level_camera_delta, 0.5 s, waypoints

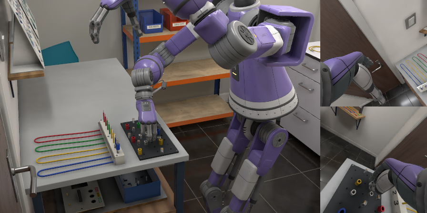R -40 731 1206, 0 100 0, 15 0 -99, 4, tips 15 36 124, 24 56 125, 6 55 125, -10 40 62. L -113 277 968, 0 100 0, 94 0 35, 96, tips 15 12 123, 21 -106 124, 4 -106 125, -13 -107 122. Base. Camera 773, 0 45 89, 100 1 0

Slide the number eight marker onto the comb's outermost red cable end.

R417446563500561500496t501506498i499497499m499498499r500501496 L500500500 B500500500
